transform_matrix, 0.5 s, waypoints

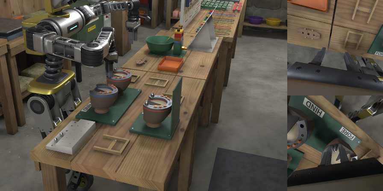R 296 -7 1002, 0 0 -100, -72 70 0, 23. L 300 390 1063, 0 0 -100, -7 -100 0, 60. Base. Camera 864 -1457 1653, -23 87 -44, 96 27 2
right matrix: -0.696 -0.718 0.003 0.296 -0.718 0.696 0.001 -0.007 -0.003 -0.001 -1.000 1.002; gripper: 0.023
left matrix: 0.997 -0.071 0.000 0.300 -0.071 -0.997 0.003 0.390 0.000 -0.003 -1.000 1.063; gripper: 0.060
base: 0.000 0.000 0.000

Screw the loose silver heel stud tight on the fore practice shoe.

right matrix: -0.557 -0.830 0.003 0.296 -0.830 0.557 0.002 -0.007 -0.003 -0.001 -1.000 1.002; gripper: 0.000
